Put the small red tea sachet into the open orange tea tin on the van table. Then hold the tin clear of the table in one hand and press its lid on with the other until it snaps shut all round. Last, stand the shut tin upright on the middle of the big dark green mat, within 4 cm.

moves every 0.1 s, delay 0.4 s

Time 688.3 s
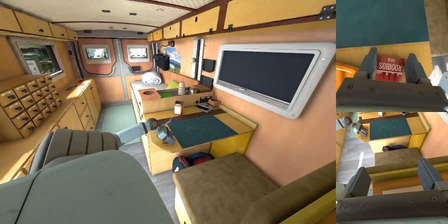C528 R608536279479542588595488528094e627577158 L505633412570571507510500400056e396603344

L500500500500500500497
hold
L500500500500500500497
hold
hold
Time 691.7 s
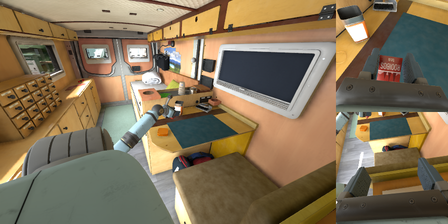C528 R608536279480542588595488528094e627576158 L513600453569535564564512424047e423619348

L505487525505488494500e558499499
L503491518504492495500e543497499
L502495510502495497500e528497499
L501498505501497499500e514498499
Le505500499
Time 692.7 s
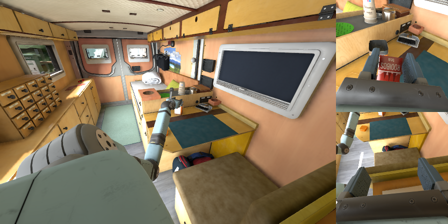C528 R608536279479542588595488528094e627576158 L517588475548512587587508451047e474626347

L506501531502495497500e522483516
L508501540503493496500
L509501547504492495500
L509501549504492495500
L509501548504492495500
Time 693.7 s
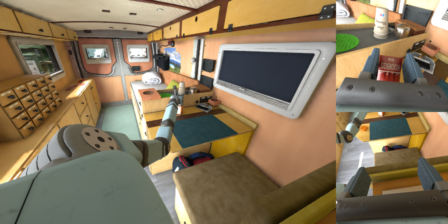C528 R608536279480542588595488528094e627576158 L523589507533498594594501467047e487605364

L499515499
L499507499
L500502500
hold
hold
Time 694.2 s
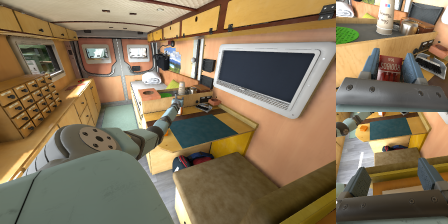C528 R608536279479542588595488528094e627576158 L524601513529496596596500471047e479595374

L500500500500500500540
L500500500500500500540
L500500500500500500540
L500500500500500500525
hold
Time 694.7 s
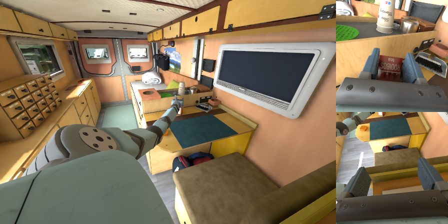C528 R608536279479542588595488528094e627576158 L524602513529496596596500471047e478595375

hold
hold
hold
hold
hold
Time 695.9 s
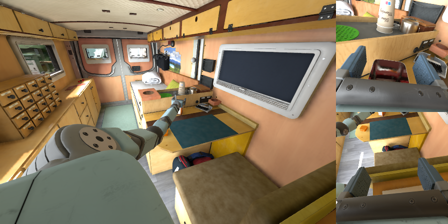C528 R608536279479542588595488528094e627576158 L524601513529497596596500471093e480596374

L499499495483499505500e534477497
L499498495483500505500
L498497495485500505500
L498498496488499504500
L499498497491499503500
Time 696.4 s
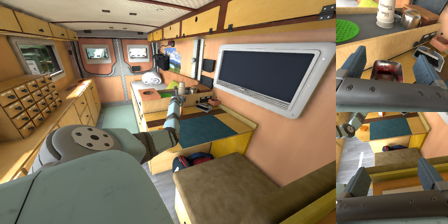C528 R608536279479542588595488528094e627576158 L524596512529519594596500471093e500592369

L500498499494500502500
hold
L500500500
hold
hold
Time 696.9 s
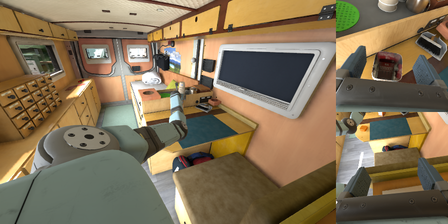C528 R608536279479542588595488528094e627576158 L523596509526544586596500471093e508583369

L497500495
L495500489500499500500
L491501480501498500500
L487502471501497500500
L482503462500496500500
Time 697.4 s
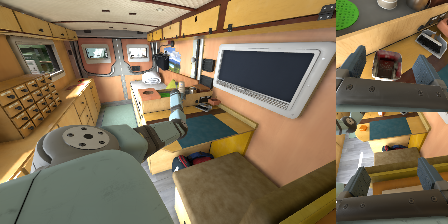C528 R608536279479542588595488528094e627576158 L523595509526546585596500471093e508582370

L480502457500496500500
L479502454501496500500e514530462
L478503454501495500500e512528462
L478506454500495500500e510525462
L479509454500495500500e508523462
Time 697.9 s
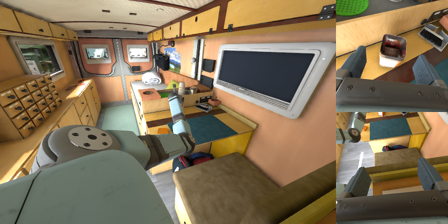C528 R608536279479542588595488528094e627576158 L516596493521545587597500476093e515593358

L479513456501495500500
L480518457501496500500
L480522458501496500500
L481524459500496500500e498521461
L481526460500496500500e496520461
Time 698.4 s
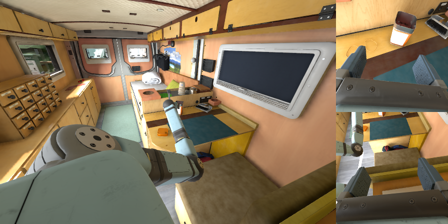C528 R608536279479542588595488528094e627576158 L504599468514544589599500484093e522608337

L482526462501496500500e495518460
L484524466501496500500e495514464
L486520471500497500500e496511470
L490514480500498500500e497507479
L494508488e498504487
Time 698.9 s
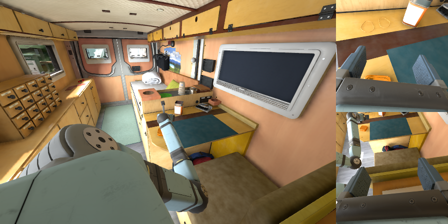C528 R608536279479542588595488528094e627576158 L493611445508542590600500491093e522620315

L498504495e499501494
L500502498e500500498
hold
hold
L500505503500499500500
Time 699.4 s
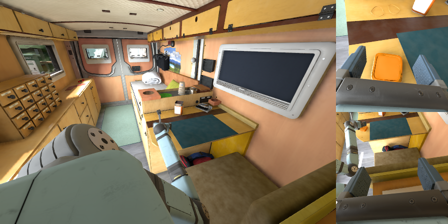C528 R608536279479542588595488528094e627576158 L488619434504542591600500496093e520625301

L500511505
L500520506499499500500
L499525505e492506499
L499523503e491507497
L500516501e494505497
L500507500
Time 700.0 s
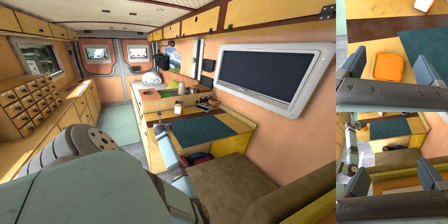C528 R608536279479542588595488528094e627576158 L488622434503542591600500496093e519625301

L500502499
hold
hold
L500500500500500500482
hold
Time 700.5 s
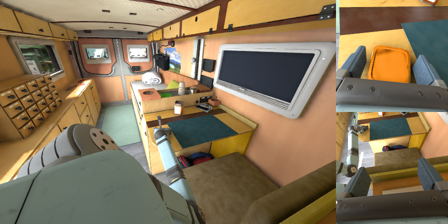C528 R608536279479542588595488528094e627576158 L488631436503542591600500497093e516627300

hold
hold
hold
L500500500500500500493
L500499500500500500504
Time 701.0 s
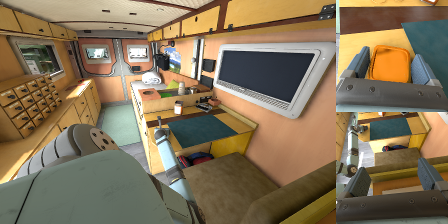C528 R608536279479542588595488528094e627576158 L488631436503542591600500497081e516627300

L500495500
L500489501
L502478503
L504469508500501499500
L509466520499502499500e508488527
L513468531499503499500
L517472538498504499500
L519473540498504499500
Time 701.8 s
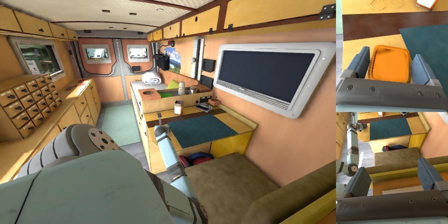C528 R608536279479542588595488528094e627576158 L488624437503542591600500497081e518626301

L519473540499504499500
L519475540499504499500e499480540
L519478541498505499500
L519481542498505498500
L520485544499504498500
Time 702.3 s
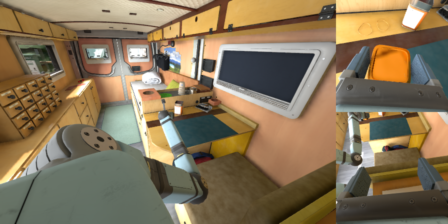C528 R608536279479542588595488528094e627576158 L497608455509545589600498491081e523616321

L521490545499504499500
L522496546498504499500e486475538
L522500546498504498500
L521503546499504498500
L521503545499504499500
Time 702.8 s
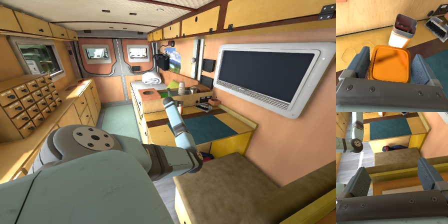C528 R608536279480542588595488528094e627576158 L507597479518547586598495483081e522603343

L519503541499504499500
L516503534499503499500
L511503523500502499500
L507502513500502499500
L504501506
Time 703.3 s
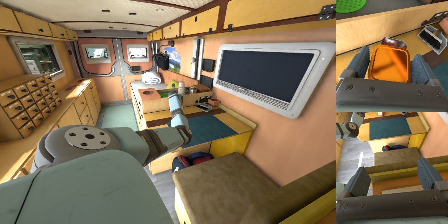C528 R608536279479542588595488528094e627577158 L519598504525550583597493476081e512587364

hold
hold
hold
L500505499
L500509499
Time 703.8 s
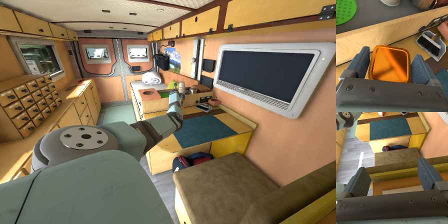C528 R608536279479542588595488528094e627577158 L523599513528550582596491473081e503576375

L501510500
L500507500
L500504500
L500503500
L501501498
L501500497
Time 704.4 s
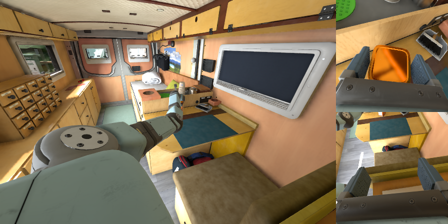C528 R608536279479542588595488528094e627577158 L523602513528550582596491473081e502577375

L502500497500500501500
L502500497
L502501497501500501500
L501502498503500501500
L500502500505500502500
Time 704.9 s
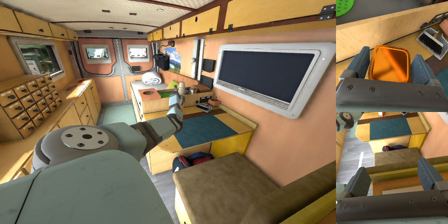C528 R608536279479542588595488528094e627577158 L523603512528550582596491473081e503578375

L500503500506499503500
L500503500505500503500
L500504501504500502500
L499504501503500501500
L500504500501500501500
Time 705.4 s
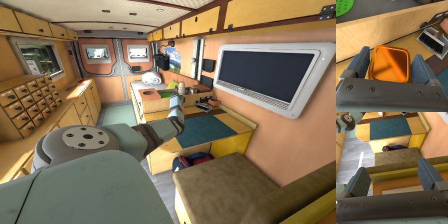C528 R608536279479542588595488528094e627577158 L524604511527547584596495472081e504580373

hold
hold
hold
hold
L500500501500500500513
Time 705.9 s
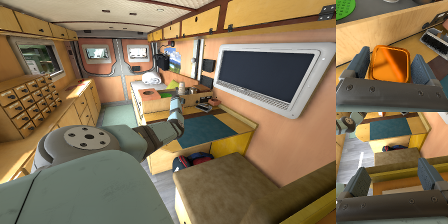C528 R608536279479542588595488528094e627576158 L524606512525543587596500472081e504583371

hold
hold
hold
L500501499
L499504497
L498508495
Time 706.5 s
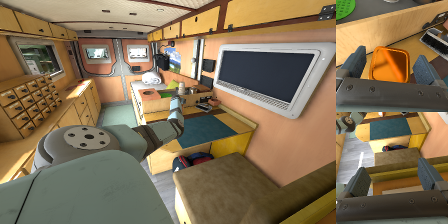C528 R608536279479542588595488528094e627577158 L524606512525543587596500473094e504583372

L498516492502500500500
L497524491504500499500
L499527495508501497500
L500525501511501497500
L501521505511500497500
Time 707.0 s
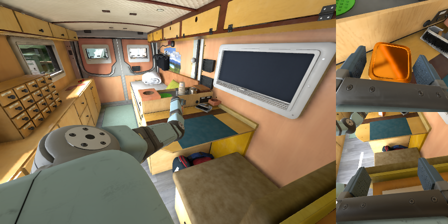C528 R608536279479542588595488528094e627577158 L523608510525542587596500473094e504585371

L503516507509500497500
L503509508506500498500
L501505508
L499503504
L499501501
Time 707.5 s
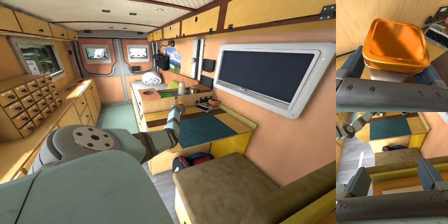C528 R608536279479542588595488528094e627576158 L523621510527526593596500472094e497595368

hold
hold
L500499500500500500464
hold
hold
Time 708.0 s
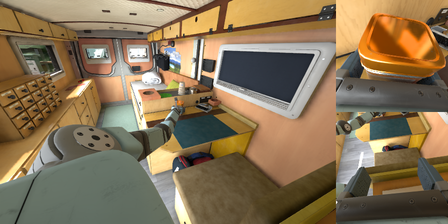C528 R608536279479542588595488528094e627577158 L524623512527522594596500472094e489592374

hold
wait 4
Le495502501
hold
R499500501500500500460 L501498500
R498500503500500500460 L502493498e503506496
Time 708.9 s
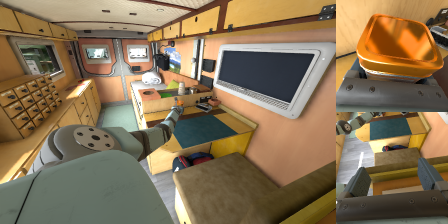C528 R608536279479542588595488528094e627576158 L524623512527522594596500472073e489592374

R497500505499500500460 L502485496e509511490
R494500510499501500460 L501474492e516517483
R490501515499501501460 L503467485501502500500e519522477
R486501520498501501466 L505467472501505500500e515531470
R484501525497502500500 L509470461500508500500e508536466
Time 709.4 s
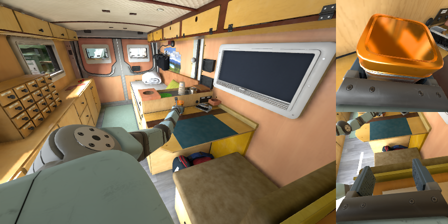C528 R608536279479542588595488528064e627576159 L524622512527523593596500472073e488593373

R482501528497502500500 L511475454500510500500
R481502530497502501500 L513479451501511499500
R481502530497502501500 L514481450501512499500
R480501530497502500500 L513481451500512500500e490526474
R480501530497502500500 L513481450500512500500e488523476
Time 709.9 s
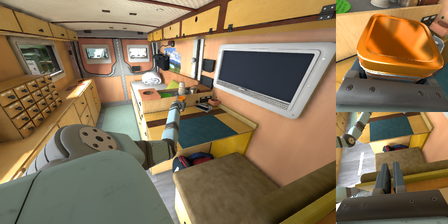C528 R602537289481545587596490526009e628574169 L526607500534523591594500465073e496607359

R481502530497502501500 L513482450501512500500
R481502530497502501500 L514481450501513500500
R481502531496502501500 L514481450500513499500
R481501531497502501500 L514481449500512499500e492514481
R480501530497502500500 L514482449500512500500
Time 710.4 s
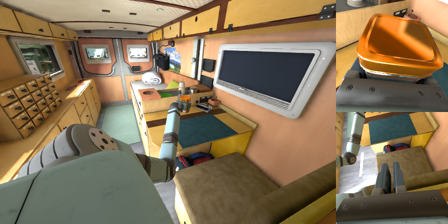C528 R591538306484550585597493523009e626570188 L532596473552523583585500447073e493623343

R481501529497503500500 L513483449501513500500
R480501530497503501500 L513484448501513500500
R481501530497502501500 L514487448500512500500e493510482
R481502530497502501500 L514488448500512499500
R481502530497502501500 L514490447500513499500
